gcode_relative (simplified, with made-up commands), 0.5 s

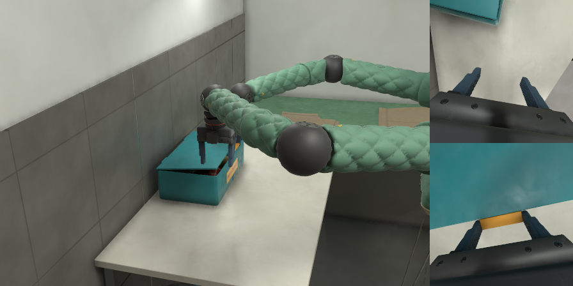R 842 72 155, 12 2 -99, 19 -98 0, 80. L 767 363 226, 0 0 -100, -98 -18 0, 81. Base. Camera 92 1622 855, 44 -82 -37, -88 -47 -3

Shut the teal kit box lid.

T1 G91 G1 X-1.1 Y-0.6 Z-28.3 A-0.5 B1.3 C0.0 S69.6
T2 G91 G1 X-0.5 Y0.0 Z0.4
